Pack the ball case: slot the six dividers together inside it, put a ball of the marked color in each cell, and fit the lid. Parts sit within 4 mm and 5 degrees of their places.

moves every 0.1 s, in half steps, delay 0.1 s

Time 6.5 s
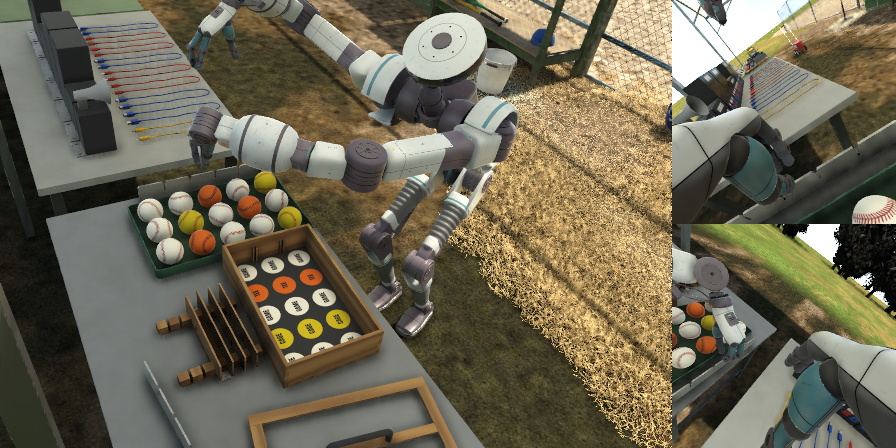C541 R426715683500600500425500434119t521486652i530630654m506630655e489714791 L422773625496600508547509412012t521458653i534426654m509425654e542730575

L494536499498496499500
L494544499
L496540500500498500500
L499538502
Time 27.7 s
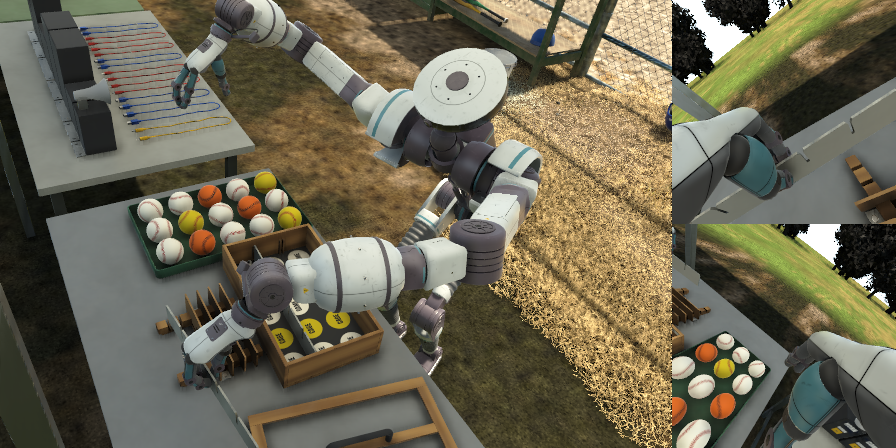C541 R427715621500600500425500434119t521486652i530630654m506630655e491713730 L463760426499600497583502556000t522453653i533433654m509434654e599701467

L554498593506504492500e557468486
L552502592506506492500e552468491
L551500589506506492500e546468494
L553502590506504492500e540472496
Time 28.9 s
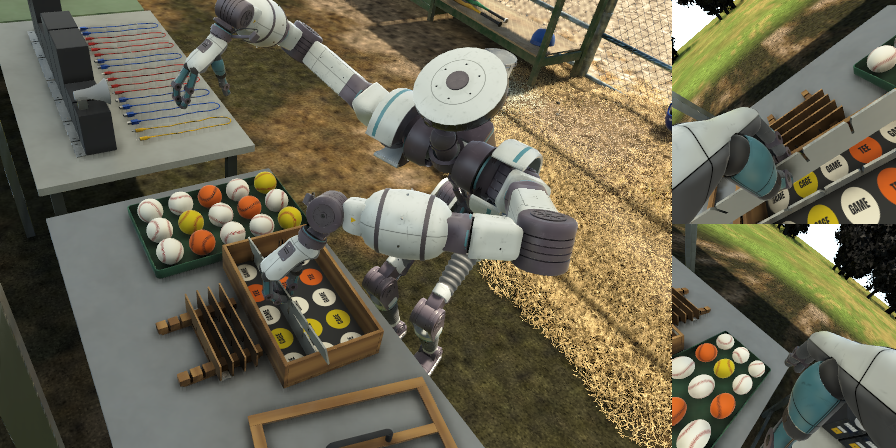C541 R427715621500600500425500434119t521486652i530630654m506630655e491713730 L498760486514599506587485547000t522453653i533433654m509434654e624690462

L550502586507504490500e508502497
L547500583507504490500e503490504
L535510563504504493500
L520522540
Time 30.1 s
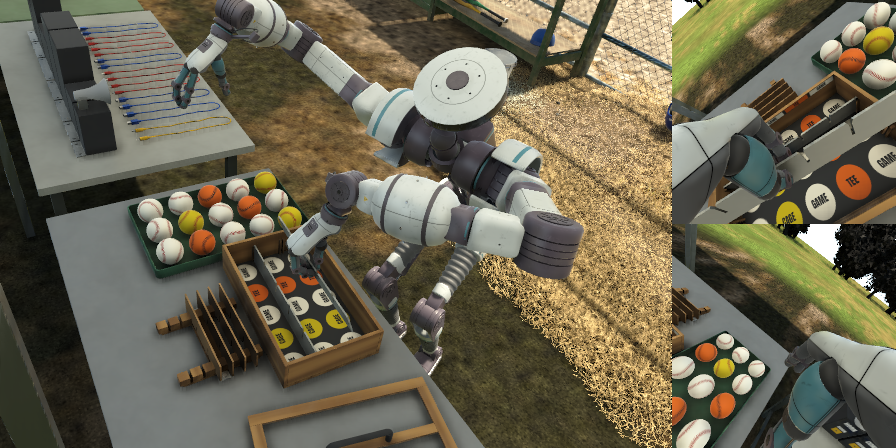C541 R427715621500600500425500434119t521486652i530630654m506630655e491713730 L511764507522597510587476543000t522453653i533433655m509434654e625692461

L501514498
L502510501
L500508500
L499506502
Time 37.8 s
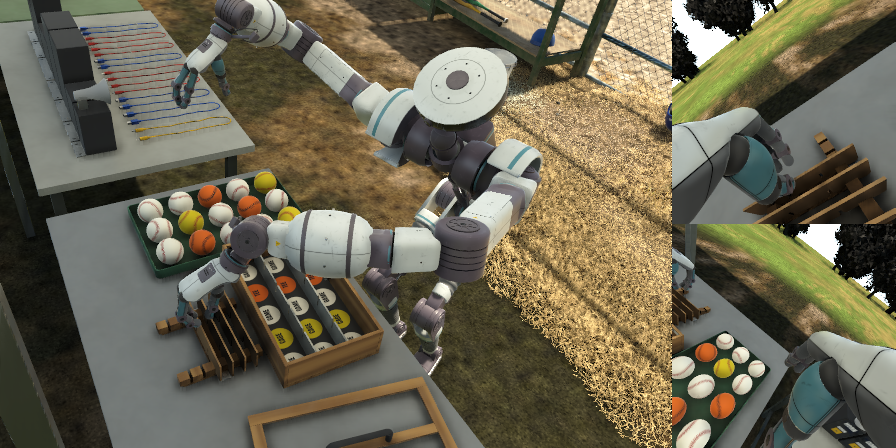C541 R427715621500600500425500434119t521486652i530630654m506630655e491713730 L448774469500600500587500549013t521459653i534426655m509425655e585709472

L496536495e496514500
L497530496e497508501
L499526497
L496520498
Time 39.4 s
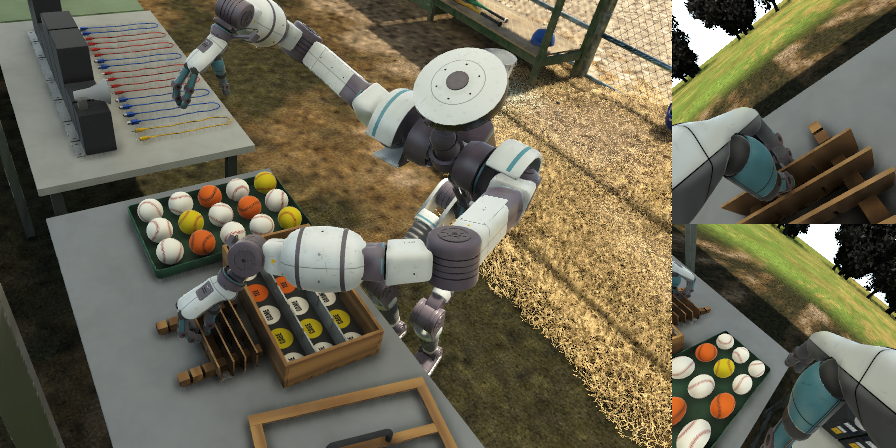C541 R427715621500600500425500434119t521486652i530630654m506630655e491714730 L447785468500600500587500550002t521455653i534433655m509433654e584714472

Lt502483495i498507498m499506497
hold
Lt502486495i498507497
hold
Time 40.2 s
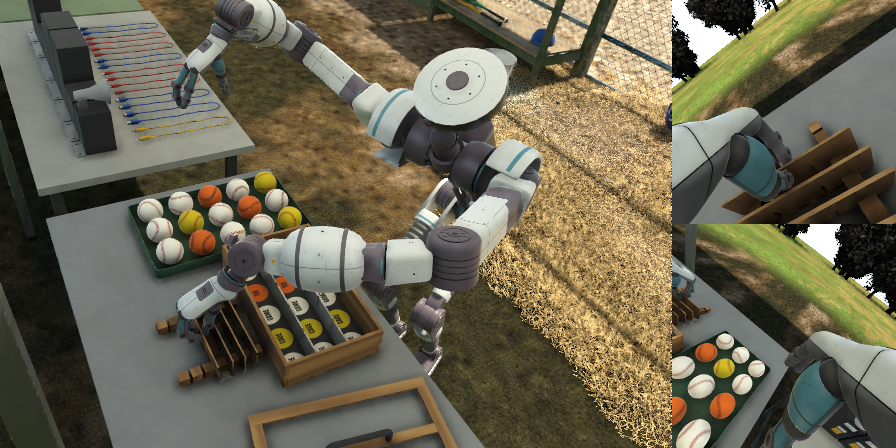C541 R427715621500600500425500434119t521486652i530630654m506630655e491714730 L447785468500600500587500550000t521453652i533433654m508433654e584714472

hold
hold
hold
L498470499
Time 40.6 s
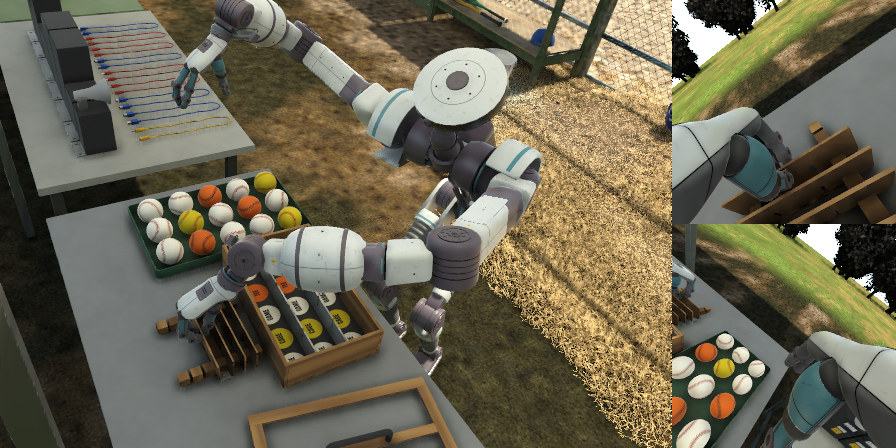C541 R427715621500600500425500434119t521486652i530630654m506630655e491714730 L447785468500600500587500550000t521453652i533433654m508433654e584714472

L498440499
L500412500e505454507
L504402502e506448510
L513406502e514456503
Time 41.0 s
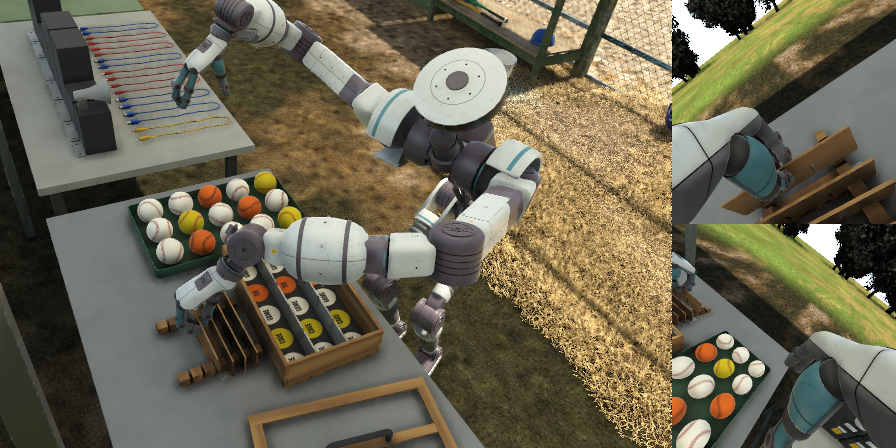C541 R427715621500600500425500434119t521486652i530630654m506630655e491713730 L447771468500600500587500550000t521452652i533433654m508433654e585705473

L525432504501496498500e521464498
L530458502500484500500e523460498
L534480504497470501500
L544494507497464501500t501486496
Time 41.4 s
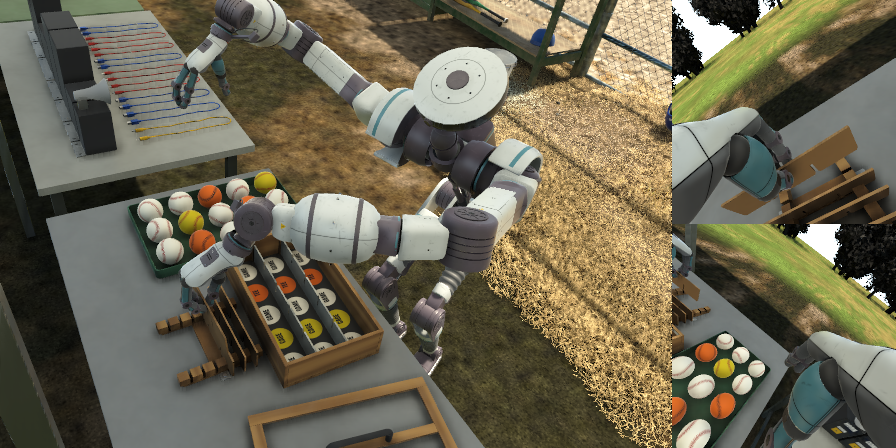C541 R427715621500600500425500434119t521486652i530630654m506630655e491713730 L452758468500600499582501557000t521452652i533433654m508433654e590697473

L550496508497464501500
L557498507498464499500
L557498507496464498500e520462506
L559500508496464498500
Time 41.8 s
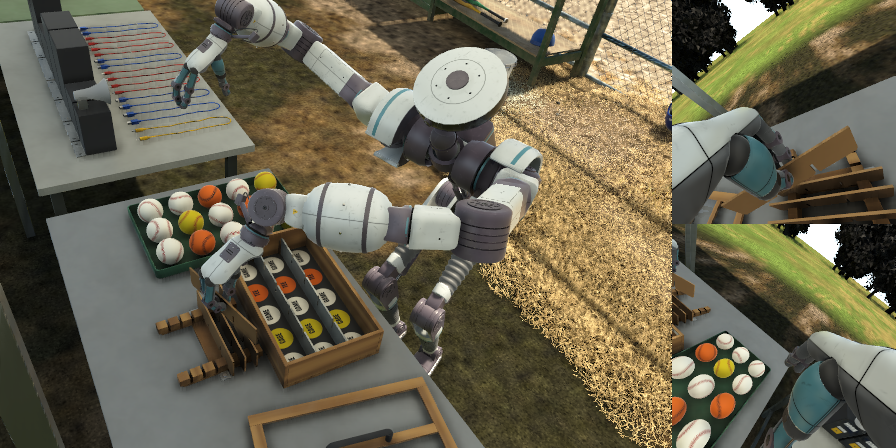C541 R427715621500600500425500434119t521486652i530630654m506630655e491713730 L463757470499600498564502577000t521452653i533433654m509433654e596690473

L557500511496464498500
L556500509498464499500
L556500509498464499500
L557500507496464498500e510476507
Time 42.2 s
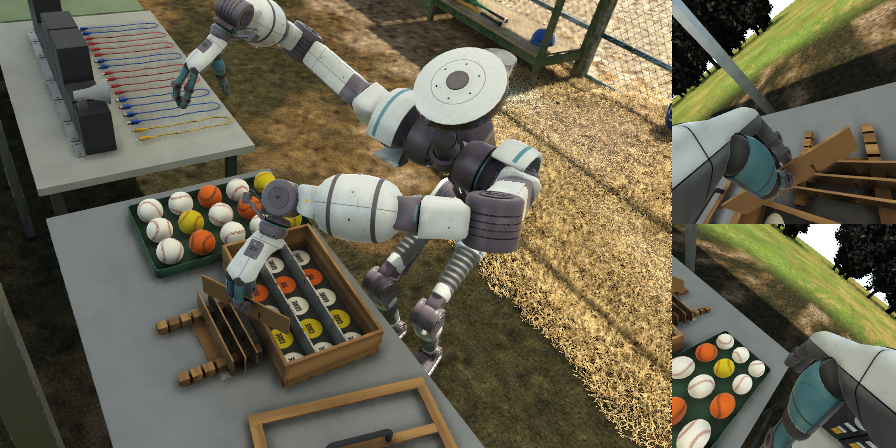C541 R427715621500600500425500434119t521486652i530630654m506630655e491713730 L476757472499600495541504591000t521452653i533433654m509433654e600686473

L557500507496464498500e507494499
L558500510496462498500e505516489
L557502507498462499500e505508494
L557504507499464497500
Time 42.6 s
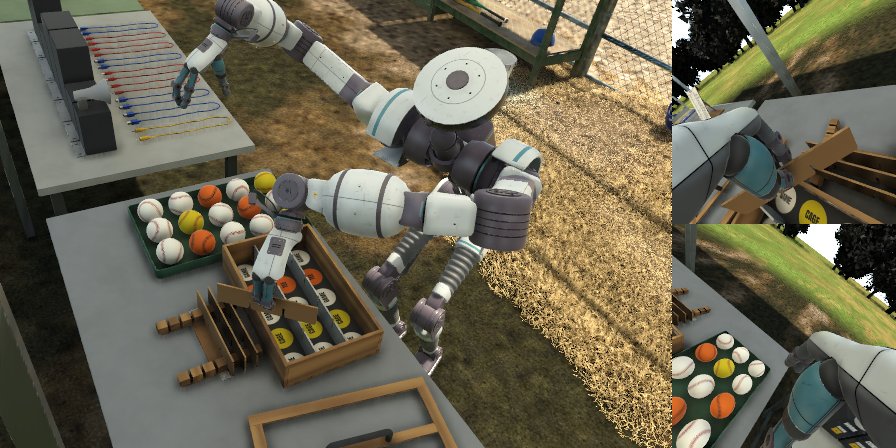C541 R427715621500600500425500434119t521486652i530630654m506630655e491713730 L489757473500600493514507599000t521452653i533433654m509433654e602686472

L558500510497464496500
L558500510496464498500e505480507
L556500509498464499500e506474510
L557500507499464497500e505480507
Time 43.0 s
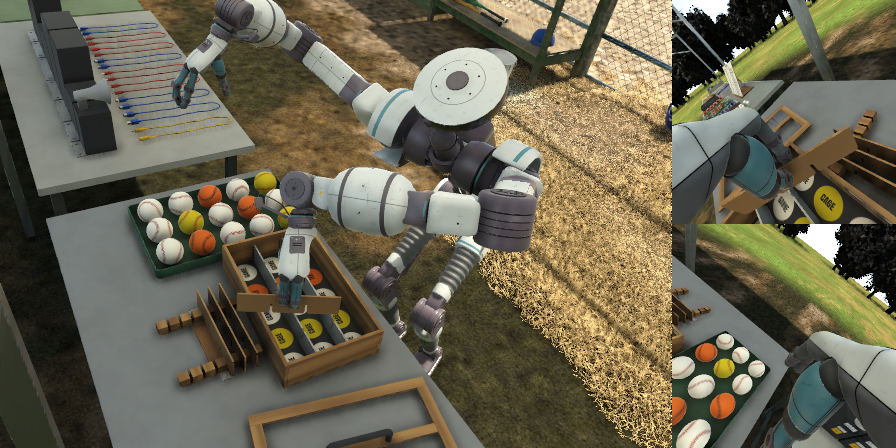C541 R427715621500600500425500434119t521486652i530630654m506630655e491713730 L501757475502600491487509599000t521452653i533433654m509433654e604682472

L557502507499464497500e504494502
L551502506498464499500e502498501
L542504506498466499500e499498502
L531512505499476497500
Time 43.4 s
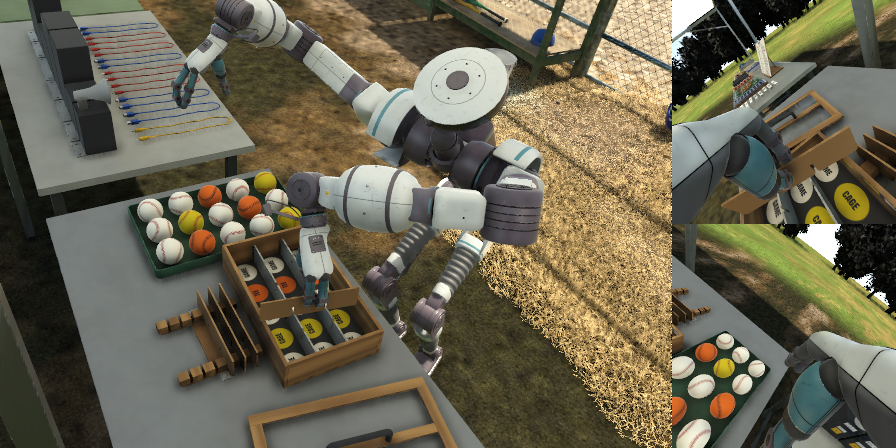C541 R427715621500600500425500434119t521486652i530630654m506630655e491713730 L513757476504599491461510592000t521452653i533433654m509433654e606680472

L522522505499488497500
L513520502
hold
hold
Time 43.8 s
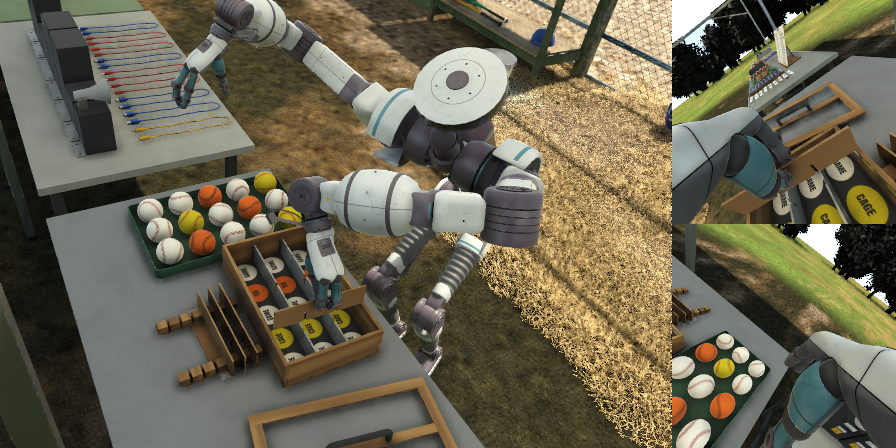C541 R427715621500600500425500434119t521486652i530630654m506630655e491713730 L518761476505599490454511588000t521452653i533433654m509433654e606682472

L499500502501500498500
L501502503
L502512501504500500500
L503524499507498499500
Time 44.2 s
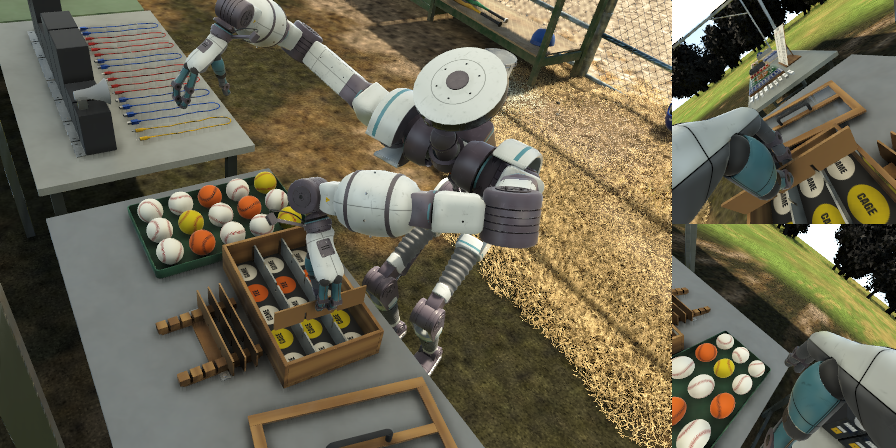C541 R427715621500600500425500434119t521486652i530630654m506630655e491713730 L518761477506599491454511588000t521452653i533433654m509433654e606683471

L501528498
L500528500
L500534500
L500540500e496516494
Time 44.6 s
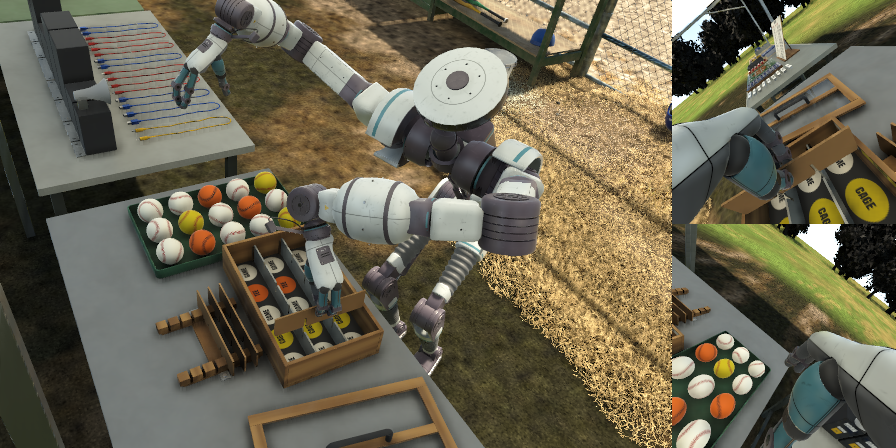C541 R427715621500600500425500434119t521486652i530630654m506630655e491713730 L518767477507600494453509588000t521452653i533433654m509433654e605687470

L500542500e490516497
L499538502e493516496
L500534500e493516496
L500530500
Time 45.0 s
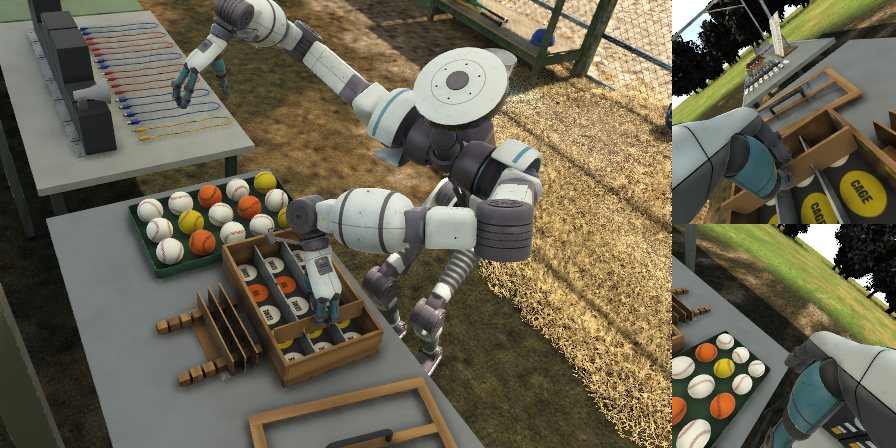C541 R427715621500600500425500434119t521486652i530630654m506630655e491714730 L518776477507600494453509588000t521452653i533433654m509433654e603690469

L500530500
L502530501
L500526500
L500518500
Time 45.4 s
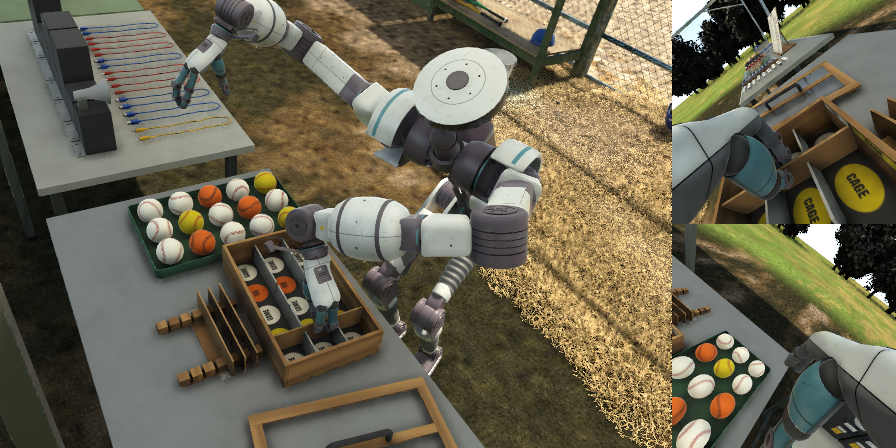C541 R427715621500600500425500434119t521486652i530630654m506630655e491713730 L518783477507600494453509588000t521452653i533433654m509433654e602694468

L500508500
Lt500486495i499507498
hold
L500500500
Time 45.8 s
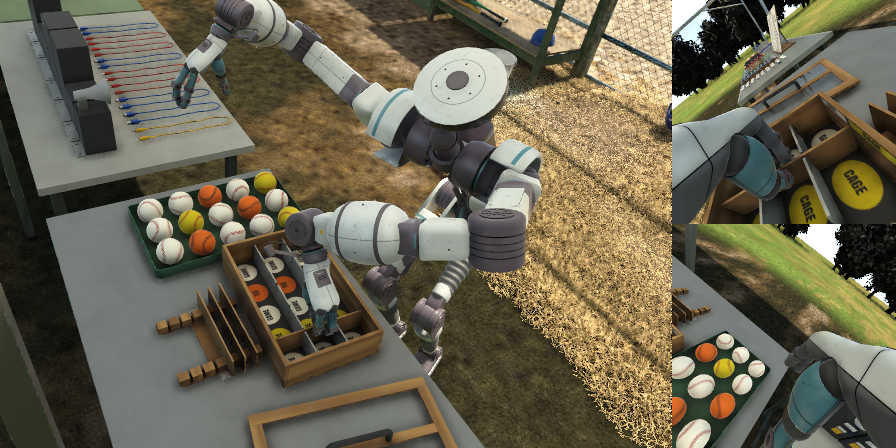C541 R427715621500600500425500434119t521486652i530630654m506630655e491713730 L518784477507600494453509588000t521452653i533433654m509432654e602695468

Lt500490496i499505498m500505498
Lt500496499i500502499m500502499
Lt500501500i500499500m500499500
hold
Li500499500m500499500
Lt500501500i500499500m500499500
Lt500503500i500497500m500497500
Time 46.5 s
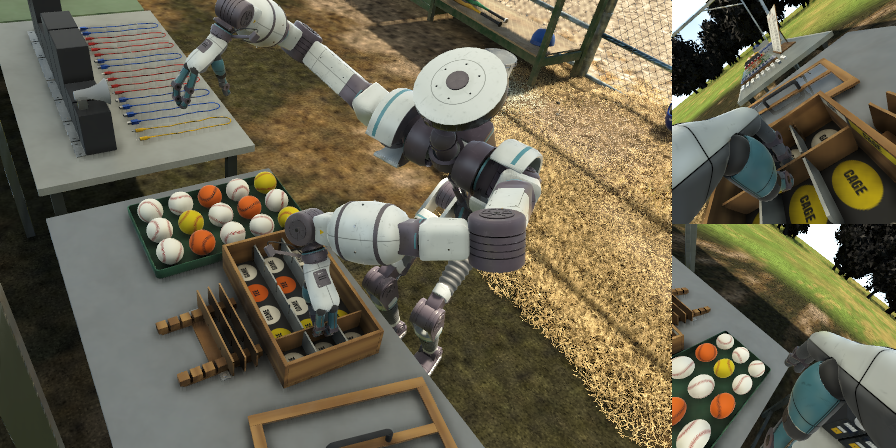C541 R427715621500600500425500434119t521486652i530630654m506630655e491713730 L518784477507600494453509588003t521454653i534431655m509430654e602695468

Lt500506500i500494500m500495500
Lt500504500m500495500
hold
L500496500
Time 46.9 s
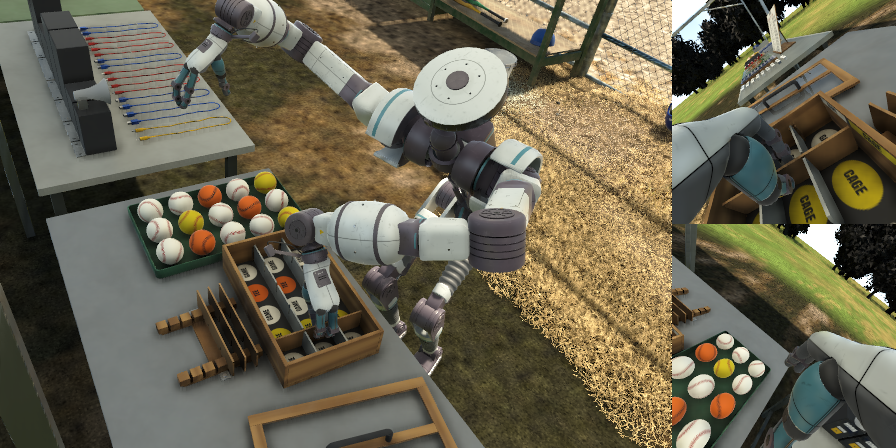C541 R427715621500600500425500434119t521486652i530630654m506630655e491713730 L518784477507600494453509588013t521459653i534425655m509425654e602695468

L500474500
L500446500t501500500e515468506
L488424501i500501500m500501500e509458514
L478420500500502500500e500460518
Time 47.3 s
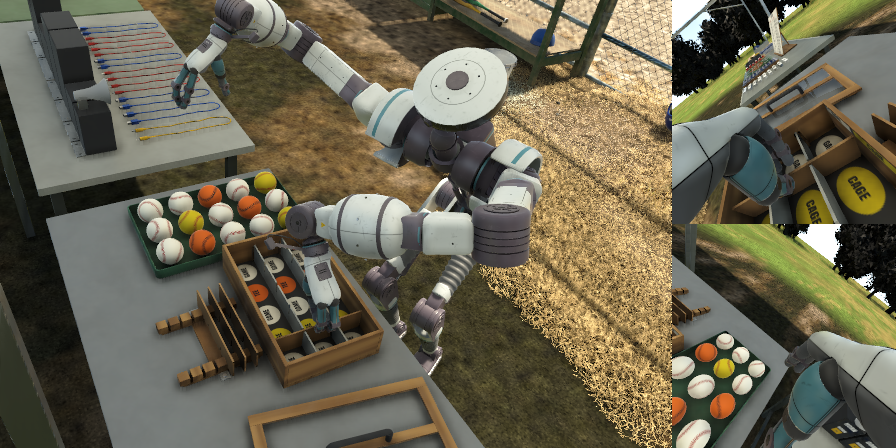C541 R427715621500600500425500434119t521486652i530630654m506630655e491713730 L517774477506600494453508588013t521459653i534425655m509425654e603689469

L471442499503512499500
L468470497503522499500
L469488495502530501500
L468494497502534501500
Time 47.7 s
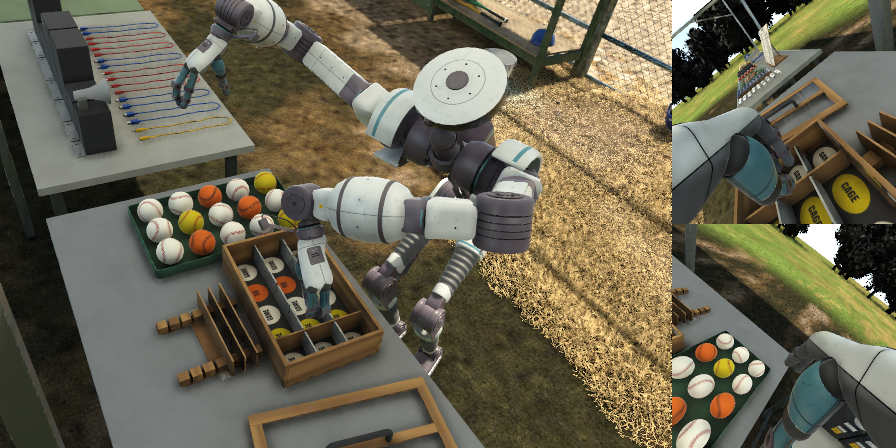C541 R427715621500600500425500434119t521486652i530630654m506630655e491714730 L510765476506600495467507594012t522459653i534426655m509426654e603686471

L463496497502534501500e502496501
L454500497502536501500e497500501
L448500496501536503500e496504500
L448502496501536503500e496508498
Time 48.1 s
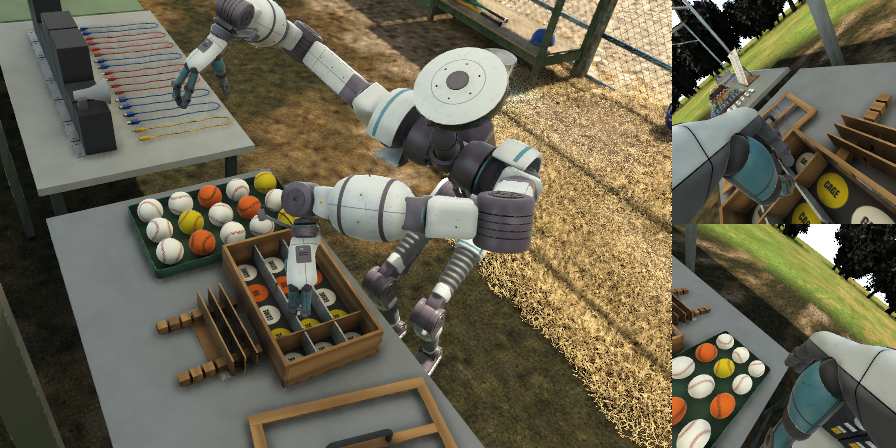C541 R427715621500600500425500434119t521486652i530630654m506630655e491713730 L501765476505600494493506600012t522459653i534426655m509426654e602686471

L450502497504536502500e497510496
L450502497504536502500e497510496
L449500494501536503500
L448500496501536503500
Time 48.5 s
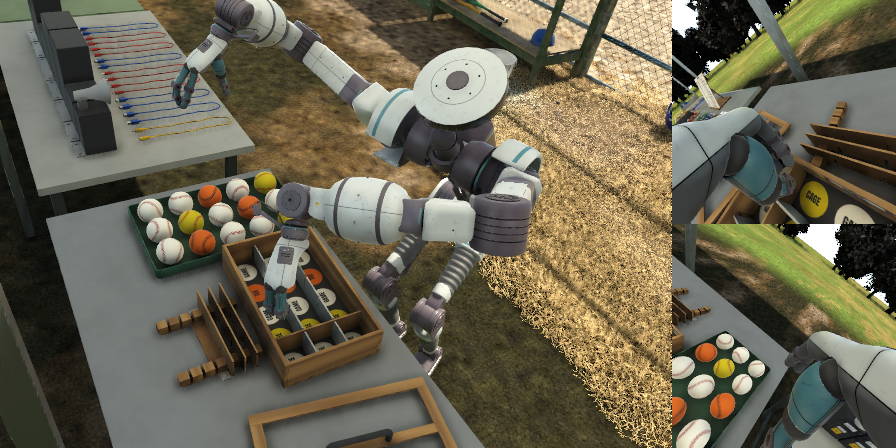C541 R427715621500600500425500434119t521486652i530630654m506630655e491713730 L490765475503600495519504598012t522459653i534426655m509426654e601688471

L448500496504534502500
L448502496504534502500
L448502496504536502500e495512497
L450500497503536504500
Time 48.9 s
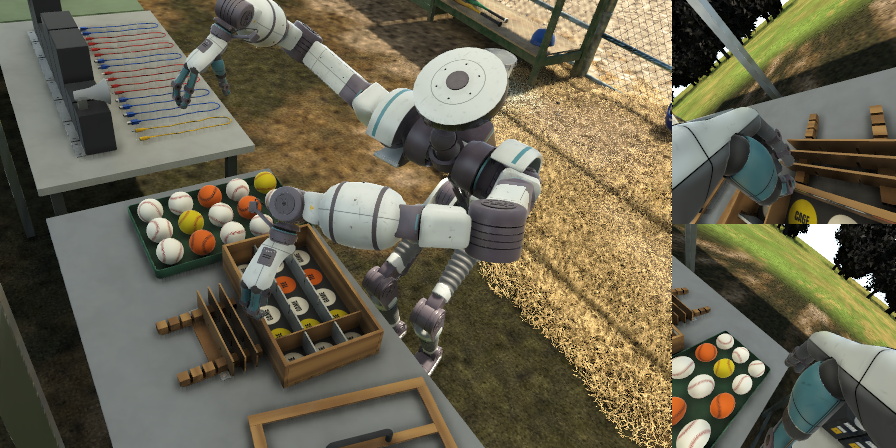C541 R427715621500600500425500434119t521486652i530630654m506630655e491713730 L478765474503600497544502590012t522459653i534426655m509426654e600691470

L450500497503536504500
L450502497504536502500
L448502496504536502500
L448502496504536502500
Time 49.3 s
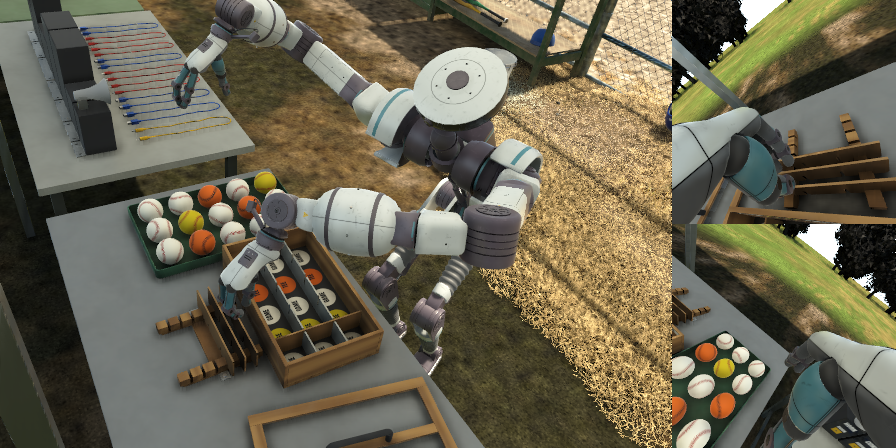C541 R427715621500600500425500434119t521486652i530630654m506630655e491713730 L467765473501600498567501575012t522459653i534426655m509426654e597696470

L454502494504536502500e490524497
L462504496504534502500e487522498
L468506497501530503500
L470510498501524503500
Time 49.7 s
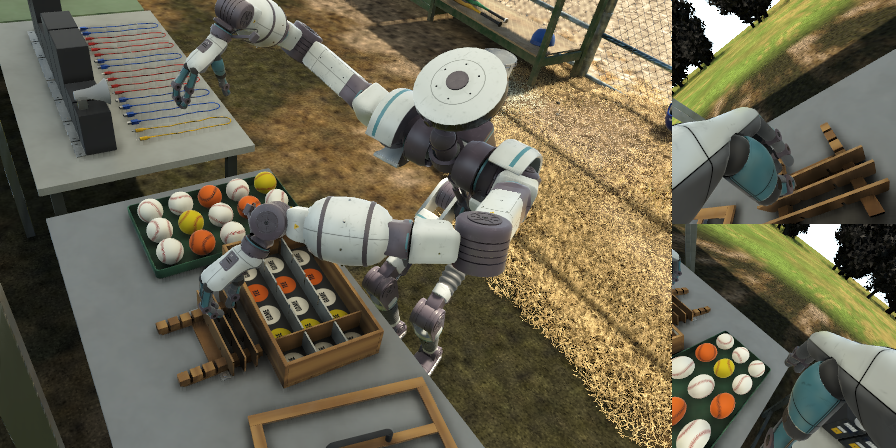C541 R427715621500600500425500434119t521486652i530630654m506630655e491713730 L458765472501600499583500555012t522459653i534426655m509426654e594701469

L474526498502514501500
L478536500502506501500
L487528500
hold
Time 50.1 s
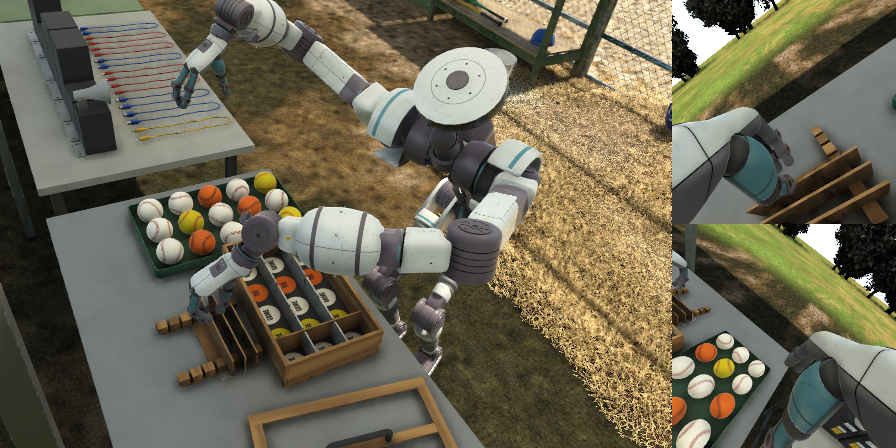C541 R427715621500600500425500434119t521486652i530630654m506630655e491713730 L454771472501600500587499550012t522459653i534426655m509426654e591706470

hold
hold
L503518499
L501538498e502512496
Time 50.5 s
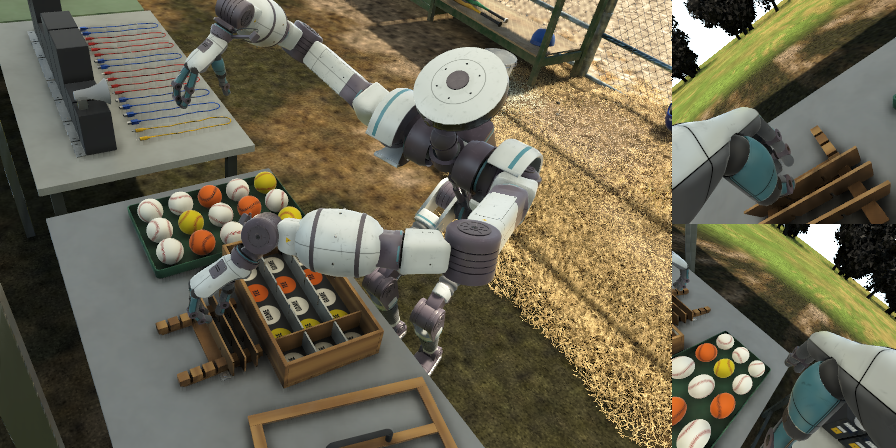C541 R427715621500600500425500434119t521486652i530630654m506630655e491713730 L454772472500600500587500550012t522459653i534426655m509426654e591707469

L501544498e499514497
L501536498499498502500e499512497
L501530498
L500524500500500500500
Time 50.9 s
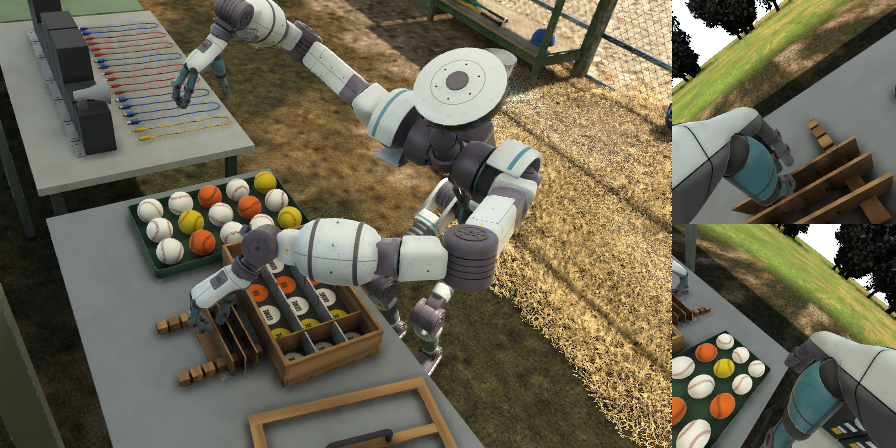C541 R427715621500600500425500434119t521486652i530630654m506630655e491714730 L454781472499600500586501551012t522459653i534426655m509426654e591710469

L498520499
L496518498
L496512498
hold
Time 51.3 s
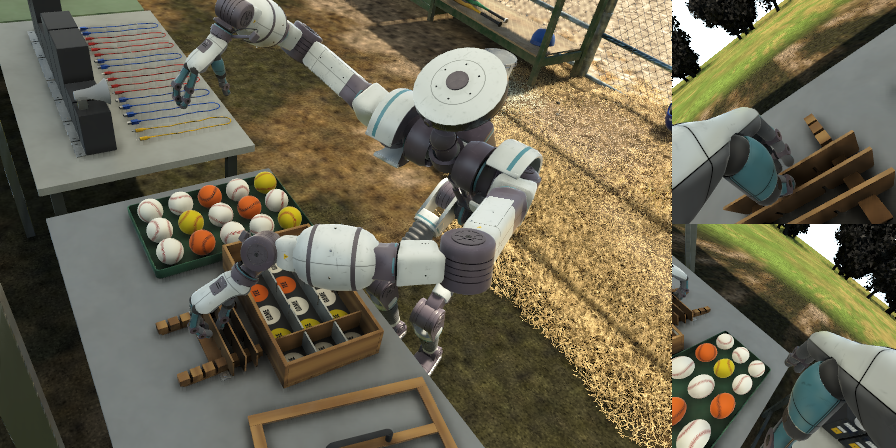C541 R427715621500600500425500434119t521486652i530630654m506630655e491714730 L454784472500600500586500550012t522459653i534426655m509426654e590712469

hold
Lt500499500i500502500m500501500
Lt500496500i500505500m500505500
Li500505500
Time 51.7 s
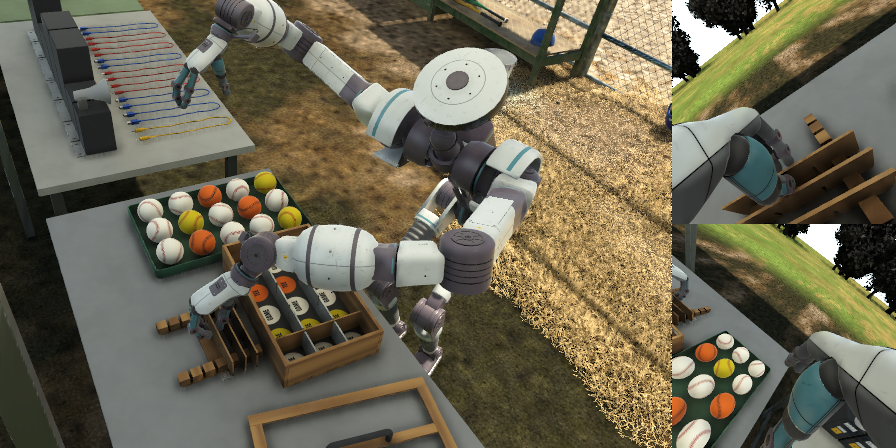C541 R427715621500600500425500434119t521486652i530630654m506630655e491714730 L454784472500600500586500550010t522458653i534428655m509427654e590712469

Lt500496500i500505500m500505500
Lt500496500i500506500m500505500
Lm500505500
Lt500498499i499502499m500501499
